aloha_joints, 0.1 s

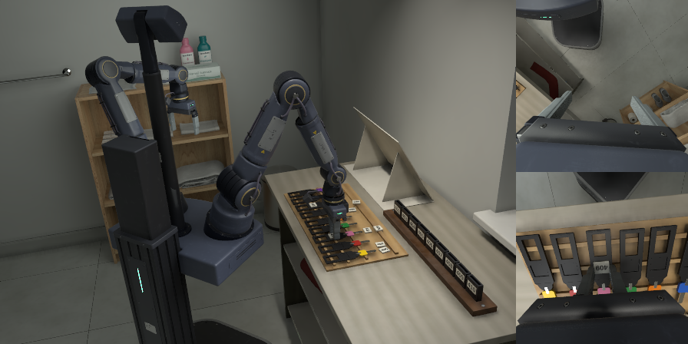R joints 18 20 -33 125 -6 23 3, 260 -428 32, 1 -1 -100, 71 70 0, 27. L joints -2 0 3 107 -21 76 10, 357 266 272, 0 0 -100, 0 100 0, 110. Torso joints 505. Base. Camera -1050 -1055 955, 74 52 -43, 54 -84 -8
[-0.027, -0.005, 0.044, 1.870, -0.360, 1.319, 0.169, 1.00, 0.313, 0.341, -0.581, 2.187, -0.113, 0.394, 0.048, 0.24, 0.505, 0.000, 0.000, 0.000]

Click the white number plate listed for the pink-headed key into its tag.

[-0.027, -0.004, 0.044, 1.871, -0.360, 1.318, 0.169, 1.00, 0.313, 0.344, -0.581, 2.189, -0.113, 0.391, 0.048, 0.38, 0.505, 0.000, 0.000, 0.000]
